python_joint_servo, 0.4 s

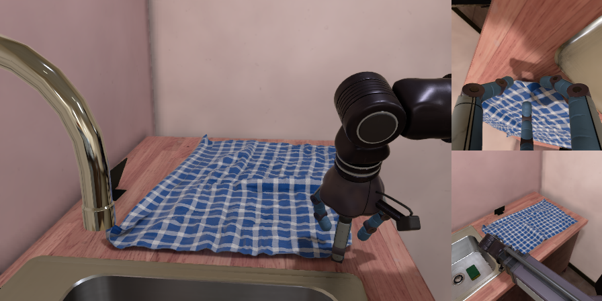R joints 39 24 24 -24 -94 -6, 353 -374 33, -30 -27 -91, 81 -57 -10, 49, tips 0 -33 147, 29 16 146, -28 16 146. Torso joints 687. Camera 896 -37 369, -63 -71 -30, -75 66 -1
arm.servo_j([0.682, 0.024, 0.024, -0.415, -1.635, -0.102])
arm.gripper.move(0.049)
arm.move_thumb(0.000, -0.033, 0.147)
arm.move_index(0.029, 0.016, 0.146)
arm.move_middle(-0.028, 0.016, 0.146)
torso.move(0.687)

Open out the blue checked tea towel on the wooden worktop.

arm.servo_j([0.677, 0.024, 0.024, -0.426, -1.639, -0.098])
arm.move_thumb(0.000, -0.032, 0.147)
arm.move_index(0.029, 0.017, 0.147)
arm.move_middle(-0.028, 0.017, 0.146)
torso.move(0.724)
